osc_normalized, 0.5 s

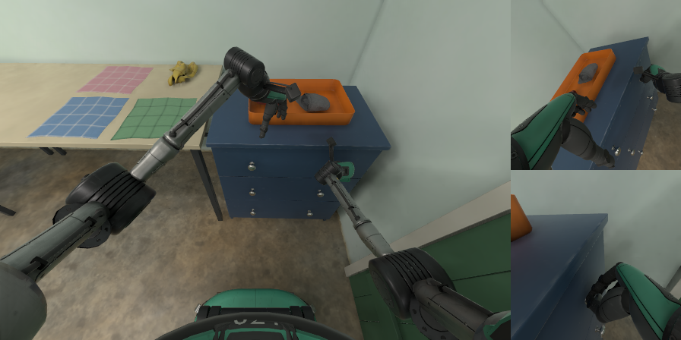R 631 -337 666, 66 -2 -75, -2 -100 0, 3, tips 22 40 121, 21 50 124, 4 67 125, -14 57 122, -28 58 109. L 586 -51 923, 0 0 -100, -81 59 1, 92, tips 15 6 125, 21 -100 126, 4 -100 126, -13 -101 121, -28 -99 105. Base. Head 0 45. Camera 136 0 1284, 61 0 -79, 0 -100 0

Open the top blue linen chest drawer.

[0.001, 0.003, 0.002, 0.000, 0.000, 0.000, 1.00, 0.008, 0.025, -0.008, -0.003, -0.026, 0.001, -0.001, -0.029, -0.004, 0.000, 0.000, 0.000, 0.005, -0.030, 0.000, 0.000, 0.000, 0.000, 0.000, 0.000, 0.000, -0.91, 0.000, 0.000, 0.000, 0.000, 0.000, 0.000, 0.000, 0.000, 0.000, 0.000, 0.000, 0.000, 0.000, 0.000, 0.000, 0.000, 0.000, 0.000, 0.000, 0.000]
